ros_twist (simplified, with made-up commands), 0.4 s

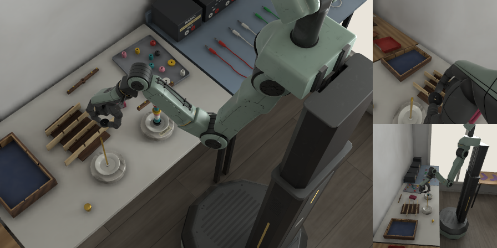R 481 321 239, -20 27 -94, 95 30 -11, 15, tips 22 32 129, 23 78 130, 8 53 78, -13 50 70. Base. Camera -325 785 1726, 35 -38 -85, -71 -70 2

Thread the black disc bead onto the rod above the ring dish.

twist: {linear: {x: -0.068, y: 0.096, z: 0.000}, angular: {x: 0.01, y: 0.00, z: -0.03}}
gripper: {position: 0.011}
thumb: {thumb_x: 0.000, thumb_y: 0.000, thumb_z: 0.000}
index: {index_x: 0.000, index_y: 0.000, index_z: 0.000}
middle: {middle_x: 0.000, middle_y: 0.000, middle_z: 0.000}
ring: {ring_x: 0.000, ring_y: 0.000, ring_z: 0.000}
cmd_vel: {linear: {x: 0.000, y: 0.000}, angular: {z: 0.000}}
